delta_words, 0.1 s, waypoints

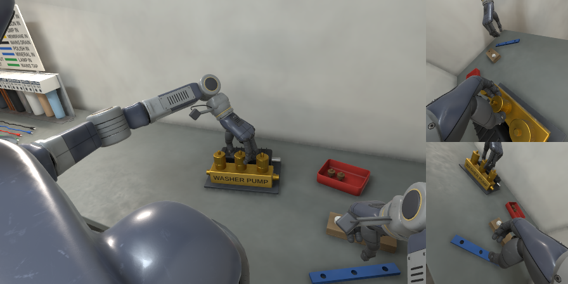R 248 499 373, 0 100 0, 0 0 100, 28, tips 15 26 125, 24 68 126, 7 69 126, -10 41 66, -22 39 59. L 34 490 715, 0 100 0, -81 0 59, 33, tips 14 -21 125, 24 -70 125, 6 -70 125, -10 -43 56, -22 -42 51. Base. Camera 594, -6 51 86, 99 11 0

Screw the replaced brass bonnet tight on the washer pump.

R right 0 cw 1t500499500i500500500m500500500r500500500l500500500 L left 1 ccw 27 open 10t501505500i500494500m500494500r499500501l501501501 B500500500
